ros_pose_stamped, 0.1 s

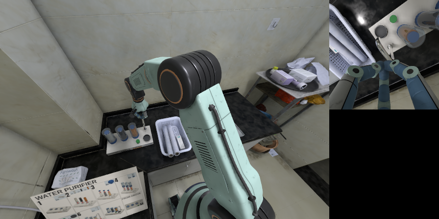R 509 205 275, 0 0 -100, 89 45 0, 0, tips 0 -6 146, 5 3 147, -5 3 146. Base. Head -16 48. Camera 47 188 827, 65 -18 -74, -27 -96 0
pose: {position: {x: 0.5085, y: 0.2049, z: 0.2752}, orientation: {x: -0.523, y: -0.852, z: -0.001, w: 0.002}}
gripper: {position: 0.0000}
thumb: {thumb_x: 0.0000, thumb_y: -0.0058, thumb_z: 0.1459}
index: {index_x: 0.0053, index_y: 0.0026, index_z: 0.1467}
middle: {middle_x: -0.0046, middle_y: 0.0026, middle_z: 0.1462}
base: {forward: 0.0000, left: 0.0000, turn_left: 0.000}
head: {pan: -0.274, tilt: 0.832}

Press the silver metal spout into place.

pose: {position: {x: 0.4822, y: 0.2054, z: 0.3178}, orientation: {x: -0.523, y: -0.852, z: 0.001, w: 0.002}}
gripper: {position: 0.0021}
thumb: {thumb_x: 0.0000, thumb_y: -0.0209, thumb_z: 0.1444}
index: {index_x: 0.0163, index_y: 0.0091, index_z: 0.1432}
middle: {middle_x: -0.0161, middle_y: 0.0091, middle_z: 0.1438}
base: {forward: -0.0002, left: 0.0000, turn_left: 0.000}
